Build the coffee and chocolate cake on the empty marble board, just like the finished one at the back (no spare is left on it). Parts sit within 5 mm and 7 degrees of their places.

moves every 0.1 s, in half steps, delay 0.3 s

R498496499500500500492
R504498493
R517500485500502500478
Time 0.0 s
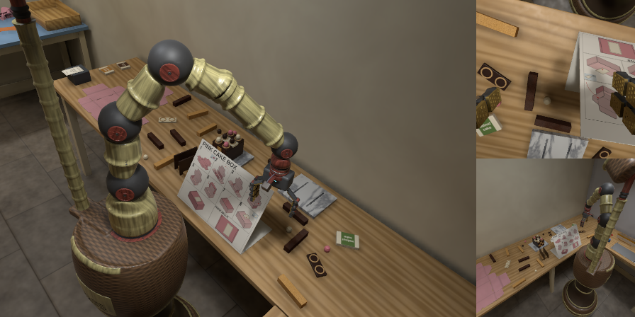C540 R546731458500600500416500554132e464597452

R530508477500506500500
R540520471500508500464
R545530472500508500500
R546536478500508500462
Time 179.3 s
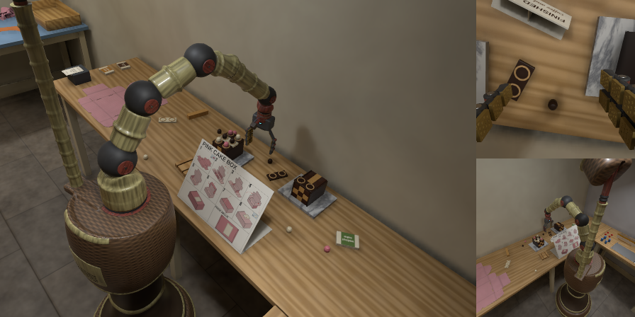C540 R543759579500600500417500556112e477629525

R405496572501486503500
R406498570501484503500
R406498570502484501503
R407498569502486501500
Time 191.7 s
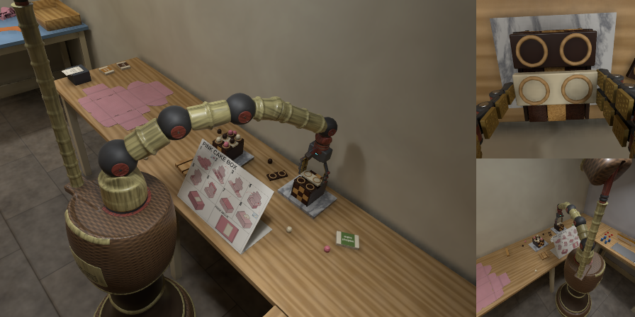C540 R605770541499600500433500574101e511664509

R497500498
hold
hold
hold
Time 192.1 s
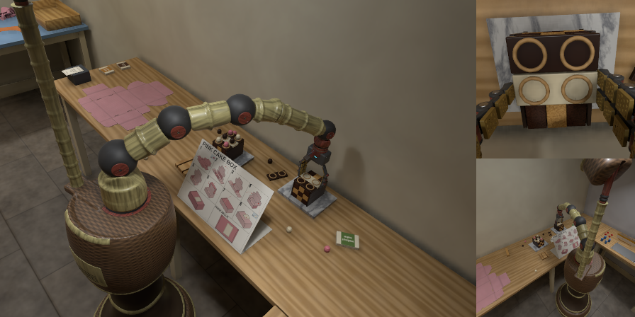C540 R605774541500600500433500574103e511665509

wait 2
R490472505500492500500
R480450513500482500503
R464444527500462500500
R448464538500448500505
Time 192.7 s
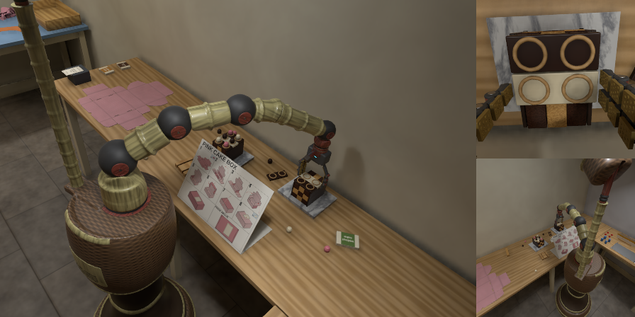C540 R605774541500600500432500574109e511665509

R442482546500438500500
R444492547500436500506
R444498547499436502500
R443502545499436502500
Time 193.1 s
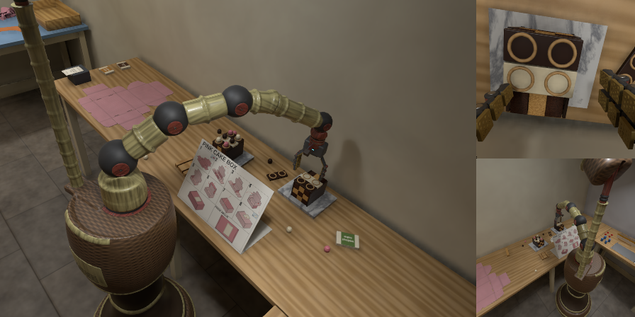C540 R599766546500600500417500556109e507656511

R441514545500436500500
R443530545502438501500
R445558541502444501500
R454578535500452500503
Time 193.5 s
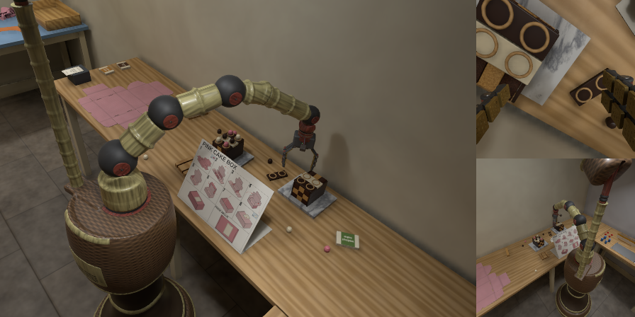C540 R588766556500600500401500514115e501651516

R464576527500462500500
R477554518500474500500
R486524510502486501500
hold
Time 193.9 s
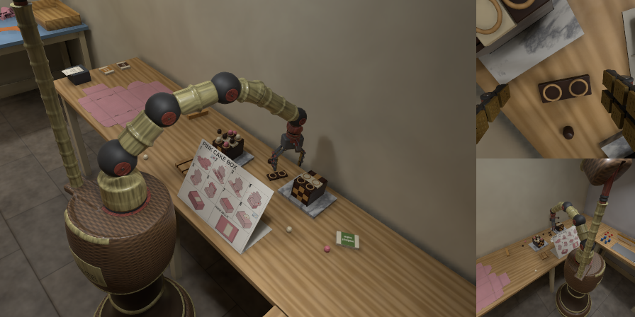C540 R578777564500600500403500474115e498653522

R497494498501500498500
hold
hold
hold
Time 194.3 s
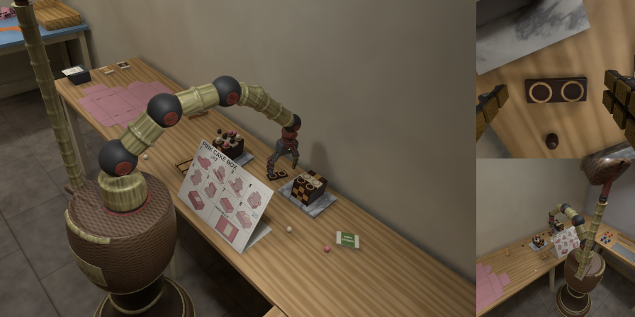C540 R575785567500600500408499462118e499656524

hold
hold
hold
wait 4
R491510514
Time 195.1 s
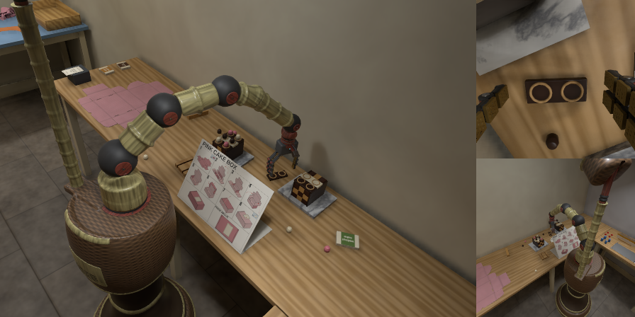C540 R575785567500600500407500462118e498656524

R485526528
R481546533
R486554529
R490550515
R495536504
R497514498
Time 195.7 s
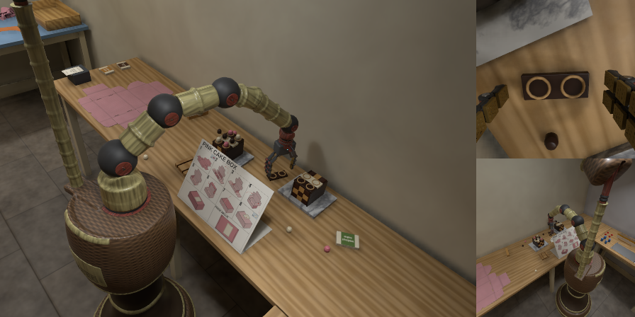C540 R573790571500600500407500462118e499660527

hold
hold
R497496501500500500480
hold
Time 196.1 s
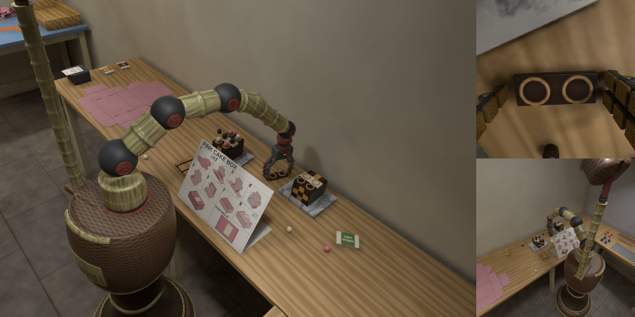C540 R572799573500600500407500462118e500666529

hold
R497496498
hold
hold
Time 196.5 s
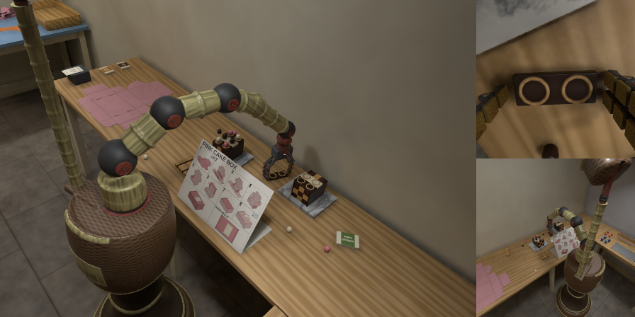C540 R572799573500600500407500462118e500666529

hold
R497496501500500500494
hold
hold
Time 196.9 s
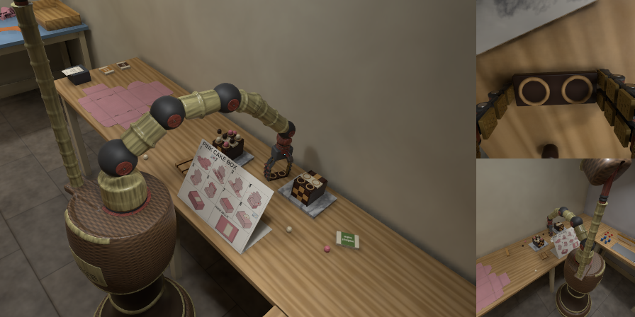C540 R572799573500600500407500462102e500666529

hold
R497470498
R497440498
R500402500
R497386498
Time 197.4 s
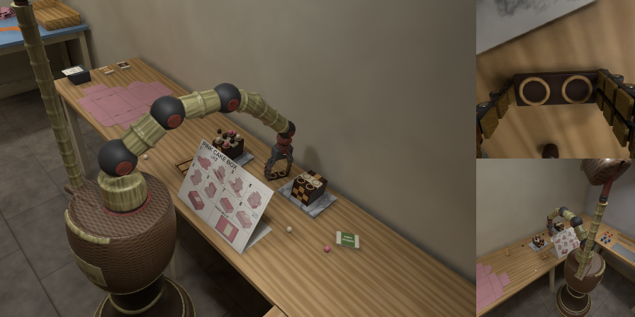C540 R572799573500600500407500462101e500666529

R498380499
R498386499
R497408501
R499430502
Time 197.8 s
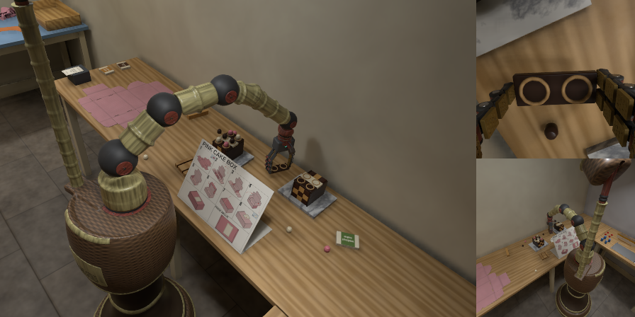C540 R572783573500600500407500462101e496655527

R497462501
hold
hold
hold
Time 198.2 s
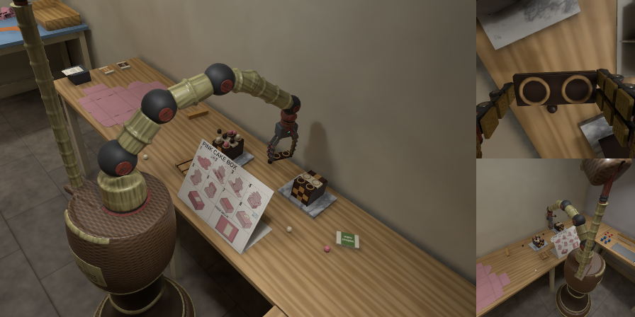C540 R572765573500600500407500462101e493645525

hold
B499497500
B497487500
B494474500
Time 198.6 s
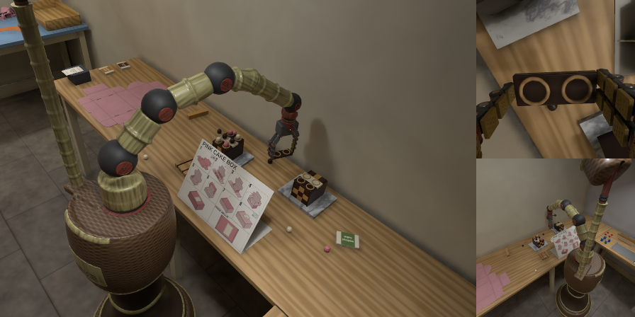C540 R572763573500600500407500462101e492644524

B491462500
B489455500
B489453500
B490456500
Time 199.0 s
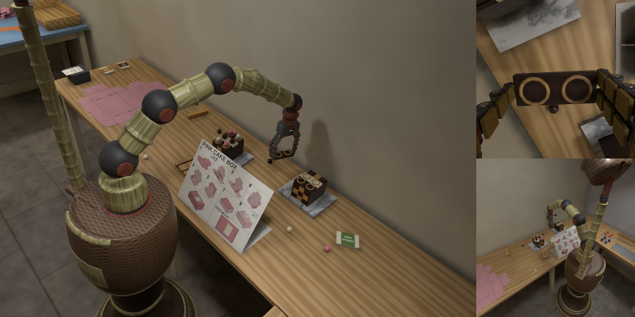C540 R574763571500600499407500462101e496644521

B492464500
B494477500
hold
hold
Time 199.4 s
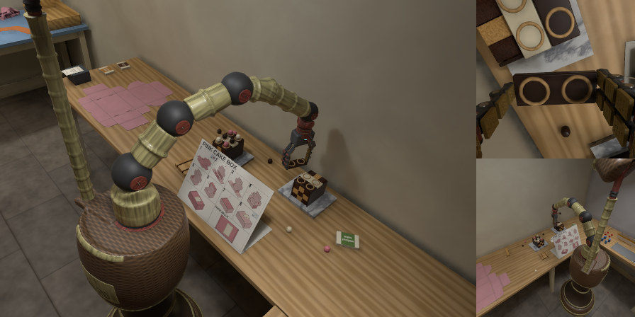C540 R589763555500600500407500462101e508644507

hold
hold
hold
hold
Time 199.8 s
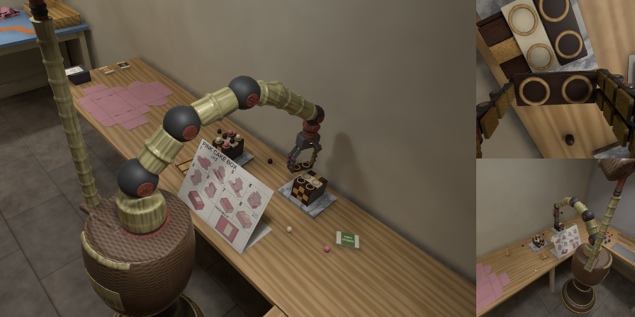C540 R592763552500600500407500462101e512644503

hold
hold
hold
R496496500
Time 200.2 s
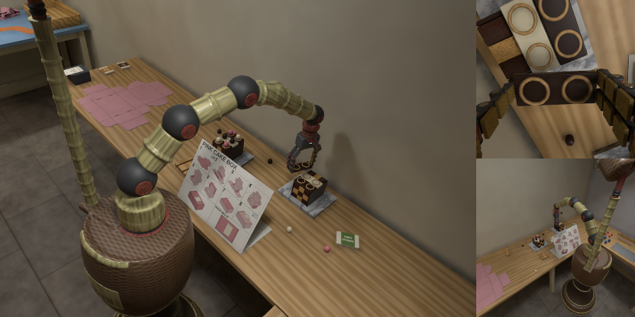C540 R592763552500600500407500462101e512645503

hold
R500496493500510500500
R503496488500524500500
R506496483500540500500
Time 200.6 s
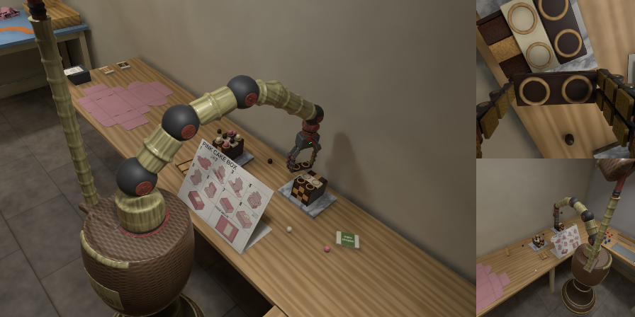C540 R592763552500600500407500462101e512644503

R509496478500550500500
R512498474501558498500
R513498473499560497500
R513498473498560499500
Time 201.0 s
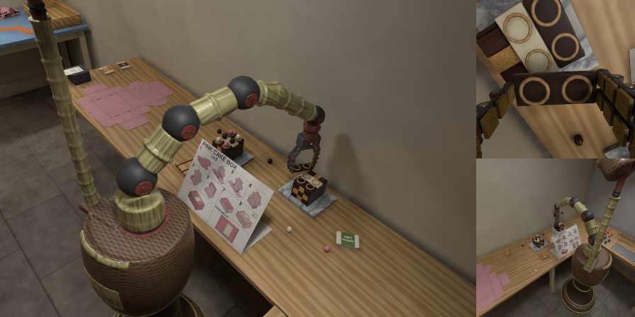C540 R593763550500600500404500473101e513644502

R512498474500560500500
R512500474500562500500
R512498474500562500500
R512498474498558499500
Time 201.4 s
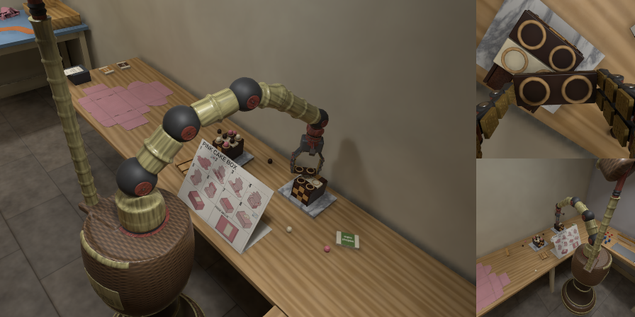C540 R596763545500600500401500513101e514644499

R514502478498554499500
R513510487500540500500
R513518499500526500500
R508516503501512498500
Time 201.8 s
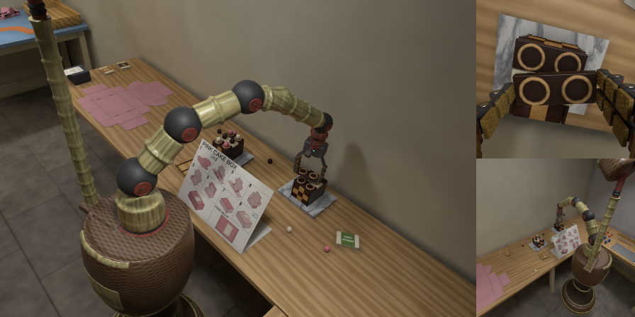C540 R599764540500600500418500557101e516645497

R505508503
hold
R497496498500500500500
hold
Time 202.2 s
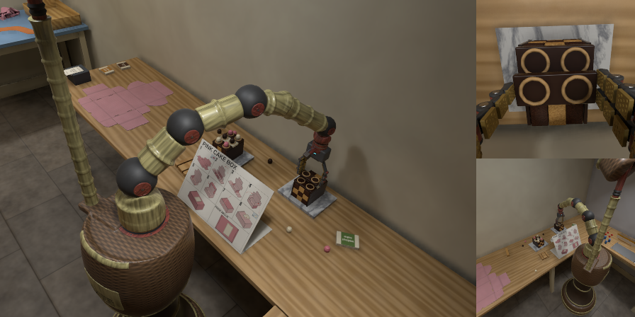C540 R602768538499600500432500574101e519649497

hold
R497496501
R501496506
R514496516
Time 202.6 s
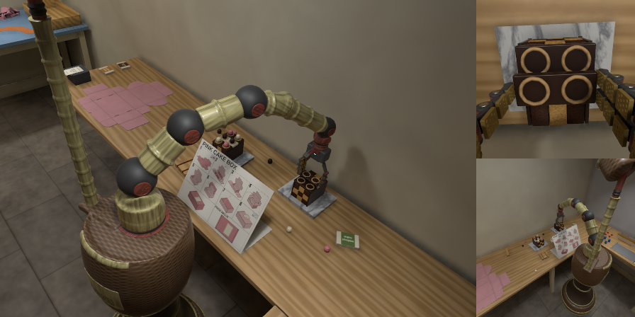C540 R603768538500600500432500574101e519649497

R530496531
R543498544
R545502545
R528512530
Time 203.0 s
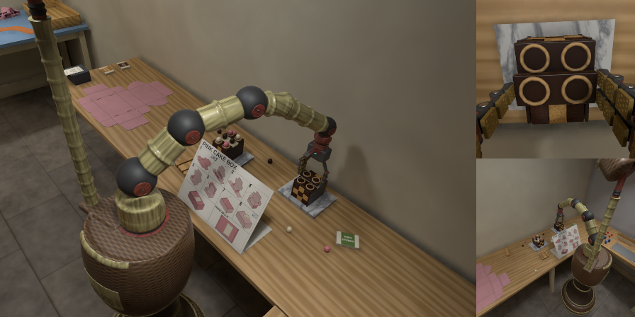C540 R604768540500600500432500574101e520651498

R510518511
R497516501
R495512497501502498510
R495506497501500498508
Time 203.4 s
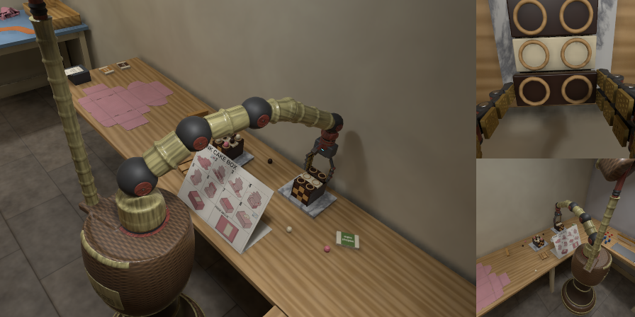C540 R613770548499600499432500574101e525664502

R497502498500500500500
hold
hold
hold
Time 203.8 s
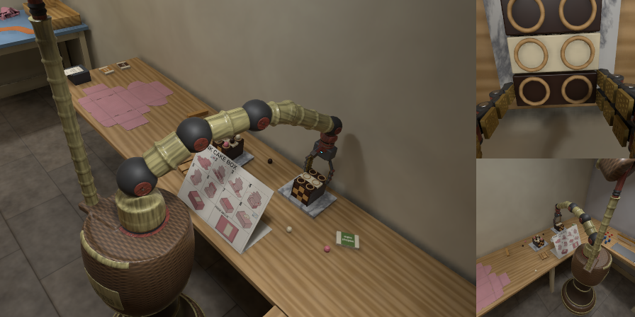C540 R613774548500600500433500574102e525666502

hold
hold
hold
hold
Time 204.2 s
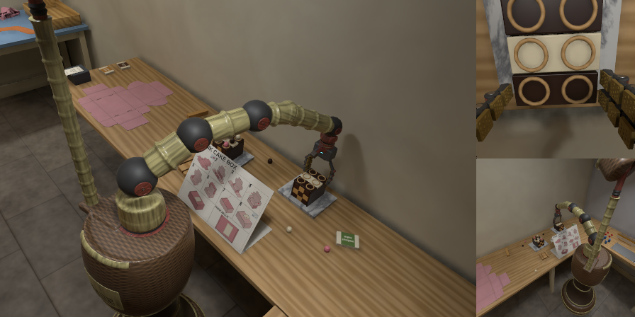C540 R613774548500600500433500574109e525666502

R495474492
R495452478500500500489
R494442449
R492454419500500500479
R490472399
R494482394500500500469
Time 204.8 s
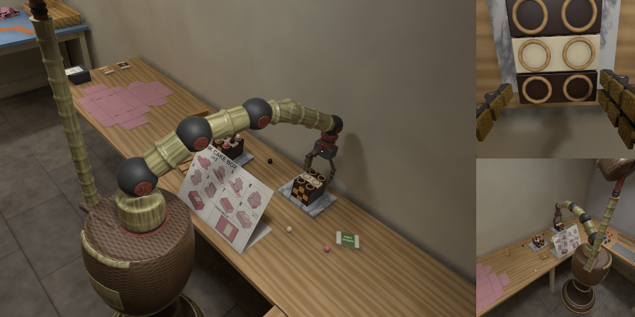C540 R613770547500600500433500574109e525662501

R490492392
R492494393500500500469
R490500392
R490506392497500501476
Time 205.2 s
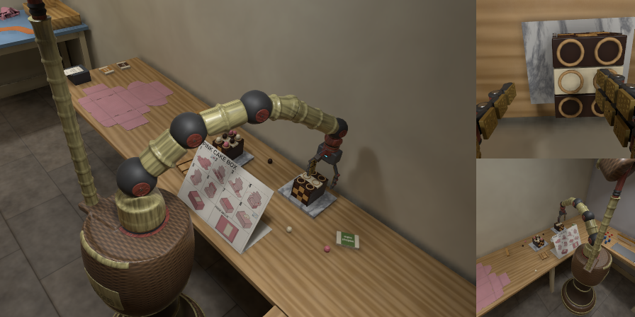C540 R612764528500600500433500574098e523650491

R492518393
R492528398500500500485
R492534398500500500500
R493534399500500500489
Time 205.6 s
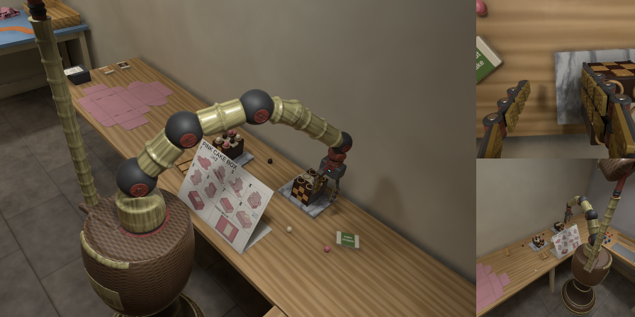C540 R610764506500600501432500574063e522643480

R491536399
R492536400
R492536405498500499500
R493532410
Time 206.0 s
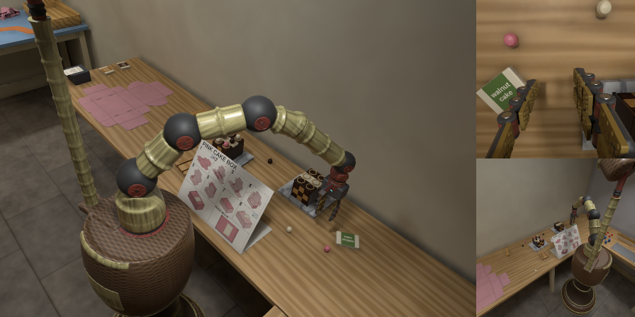C540 R609771486500600501432499574044e523643470

R494524427
R493516448
R494506475
hold
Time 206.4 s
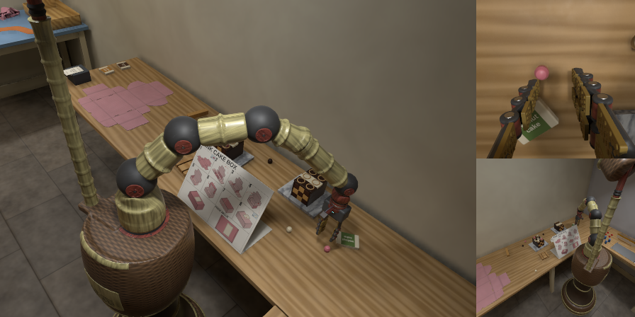C540 R609779466500600501432500574043e525646460

hold
hold
R498496499
R499496497
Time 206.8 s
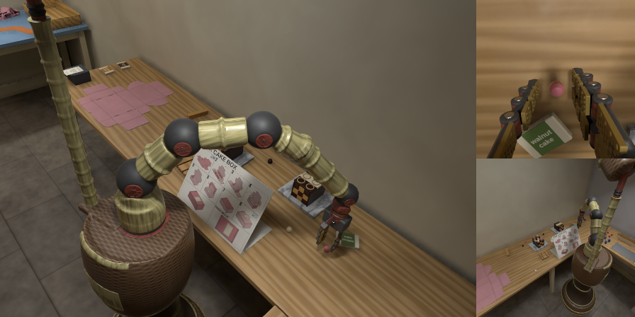C540 R608782459500600500433500574043e526647456

hold
R498496499
hold
hold
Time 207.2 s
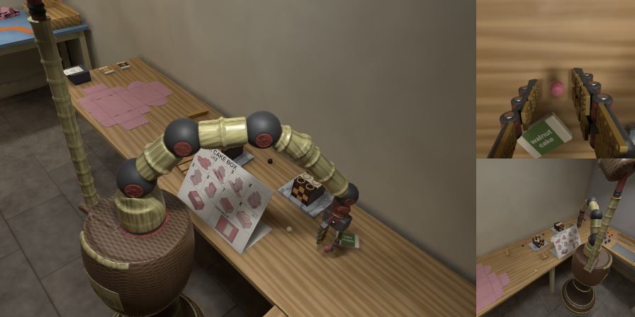C540 R608782459500600500433500574043e526647456

R509510513
R521526523
R525548528
R520554520
R510548511
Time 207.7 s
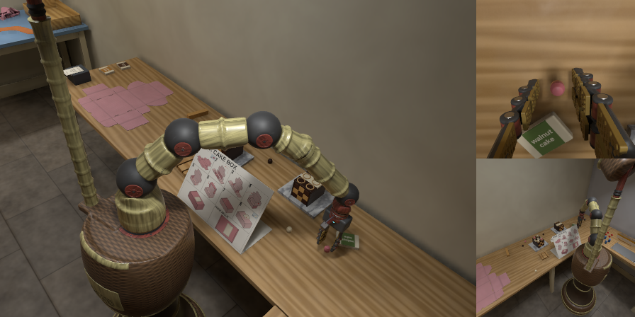C540 R609782460500600500433500574043e526648457

R501532503
R496514500
R496502500
hold
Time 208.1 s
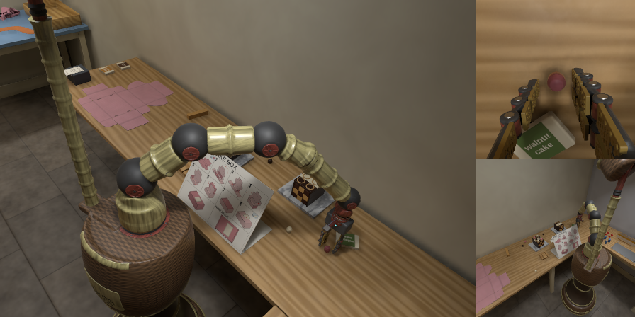C540 R614793464499600500433500574043e531658459

R497498501500500500479
hold
hold
hold
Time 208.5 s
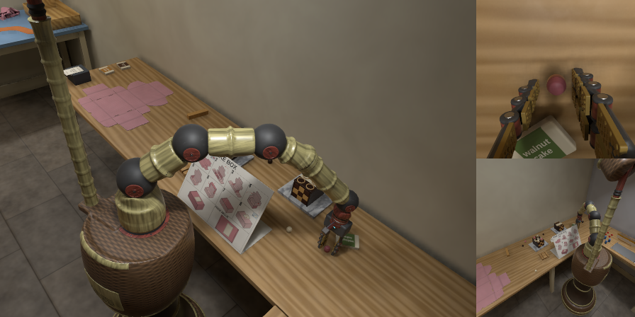C540 R614796464500600500433500574043e532660459

hold
hold
hold
hold
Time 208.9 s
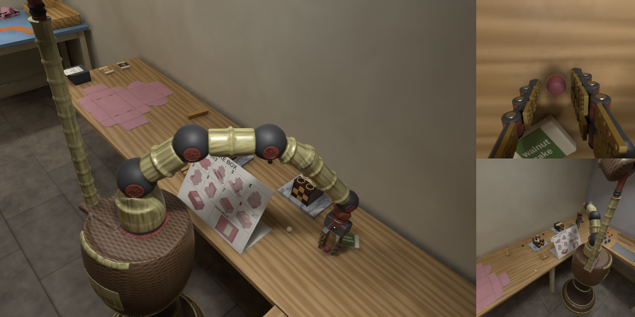C540 R614796464500600500433500574037e532660460

hold
R497494501500500500497
hold
hold
R497496498
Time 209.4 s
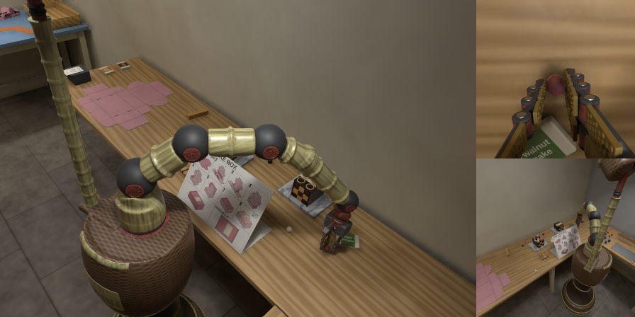C540 R614796464500600500433500574024e532660459

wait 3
R497472501
R497446508
R497422534
R494422562
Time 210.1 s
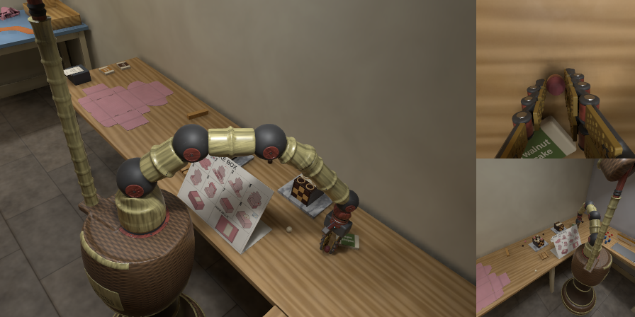C540 R614796464500600500433500574023e532660459

R492432587
R492444599
R491452603
R491450603
